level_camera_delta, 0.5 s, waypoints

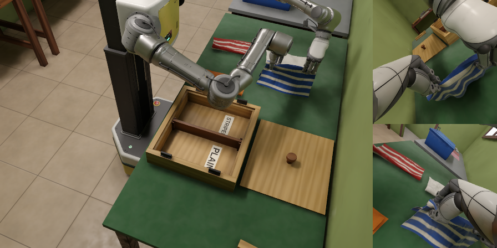R 415 972 1155, 0 100 0, 37 0 93, 0, tips 17 38 133, 24 53 134, 6 51 136, -11 52 132. L 556 947 1097, 0 100 0, 38 0 92, 0, tips 17 -40 136, 26 -52 135, 6 -52 136, -11 -52 131. Base. Camera 1064, 1 77 63, 100 -1 0

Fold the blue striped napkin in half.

R505475512500500500501t500507498i499497499m500497498r500500500 L507474514501499500500t502484495i498506498m500505498r500500500 B500500500
